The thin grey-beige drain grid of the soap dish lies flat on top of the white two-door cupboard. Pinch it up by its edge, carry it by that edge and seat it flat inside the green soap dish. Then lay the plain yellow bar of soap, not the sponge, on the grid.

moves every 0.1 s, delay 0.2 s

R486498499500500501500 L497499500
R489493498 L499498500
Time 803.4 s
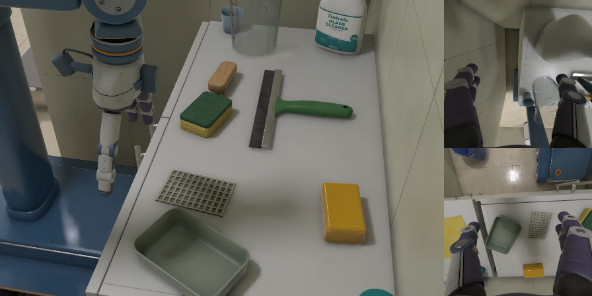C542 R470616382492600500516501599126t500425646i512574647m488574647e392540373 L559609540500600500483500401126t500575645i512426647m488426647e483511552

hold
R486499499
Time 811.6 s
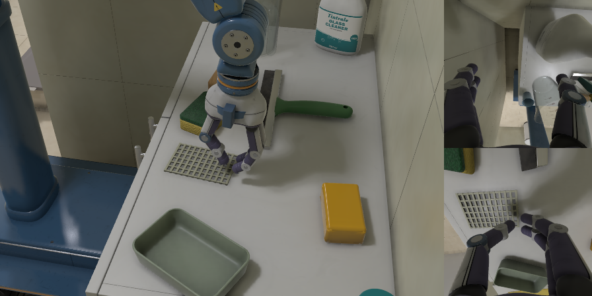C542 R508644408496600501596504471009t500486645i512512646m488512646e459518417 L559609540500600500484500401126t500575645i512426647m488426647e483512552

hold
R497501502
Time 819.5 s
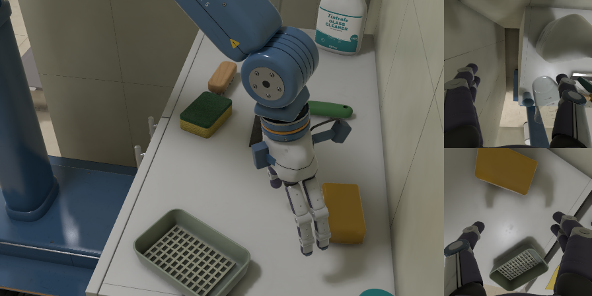C542 R531636374516599498529494404115t500433646i512565647m488565647e457530405 L559609540500600500484500401126t500575645i512426647m488426647e483511552

R518502515503514497500
R514503515503513498500
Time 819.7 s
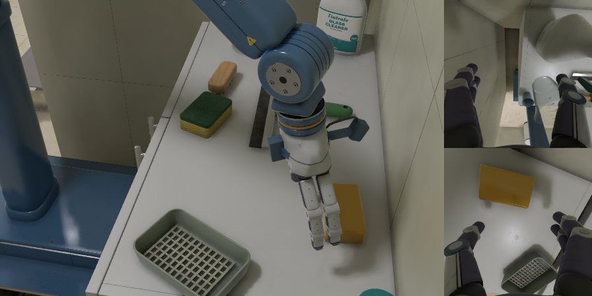C542 R537637377518598499517495401114t500433646i512565647m488565647e460533408 L559609540500600500484500401126t500575645i512426647m488426647e483511552

R509503512503511498500
R505502511502508499500
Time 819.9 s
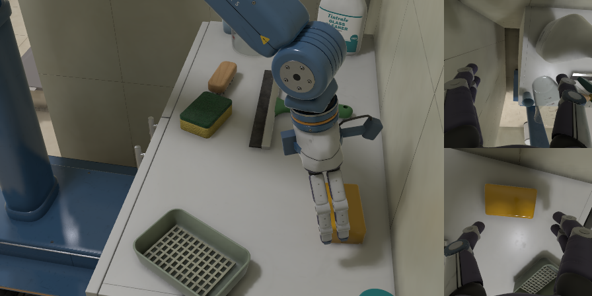C542 R542638381519598499507498400114t500433646i512565647m488565647e463535411 L559609540500600500484500401126t500575645i512426647m488426647e483511552

R500503509502506500500
R497504508501504500500
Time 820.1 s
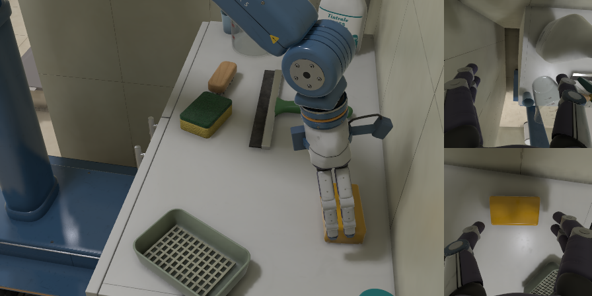C542 R545638383521598499499499400114t500433646i512565647m488565647e465538413 L559609540500600500484500401126t500575645i512426647m488426647e483511552

R492505506501503501500
hold
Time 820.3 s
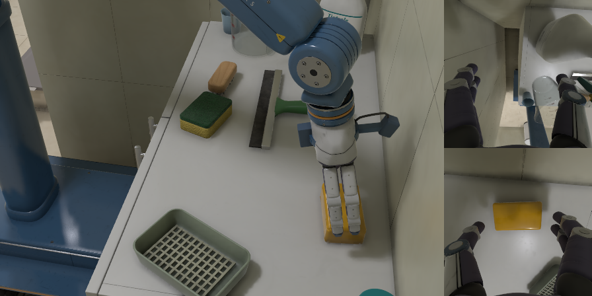C542 R548638384522598499495500400114t500433646i512565647m488565647e466540415 L559609540500600500484500401126t500575645i512426647m488426647e483511552

hold
hold
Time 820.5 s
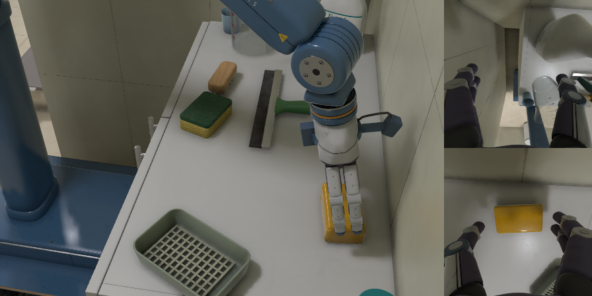C542 R549638384523597499494500400114t500433646i512565647m488565647e466540415 L559609540500600500484500401126t500575645i512426647m488426647e483511552

R487511505
R487518505
R487522506502500503500
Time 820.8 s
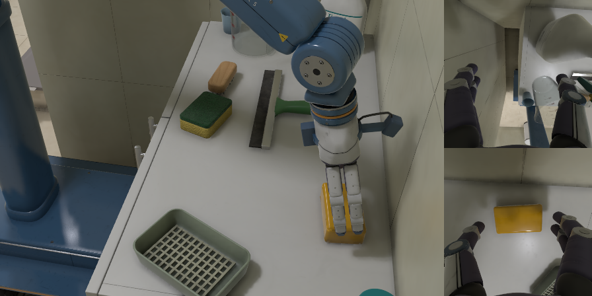C542 R549638384523597499494500400114t500433646i512565647m488565647e466540415 L559609540500600500484500401126t500575645i512426647m488426647e483511552

R487522506t500505500i500495500m500495500
R485518507t500504501i500497501m500498501
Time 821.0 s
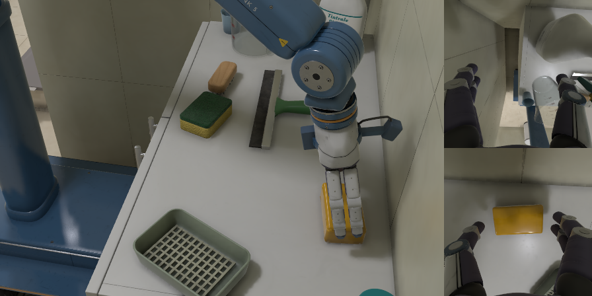C542 R549640384523597499494500400114t500433646i512565647m488565647e467543415 L559609540500600500484500401126t500575645i512426647m488426647e483512552

R483514507t500504500i500496500m500496500
R483509507t500503500i500496500m500496500
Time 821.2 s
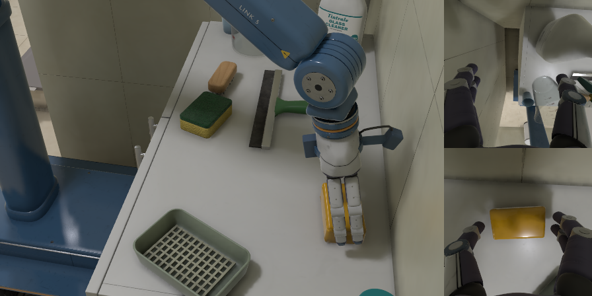C542 R550643383522597500494501400113t500434646i512564647m488564647e467548416 L559609540500600500484500401126t500575645i512426647m488426647e483511552

Rm500497499
R483506507t500502500i500496500m500496500
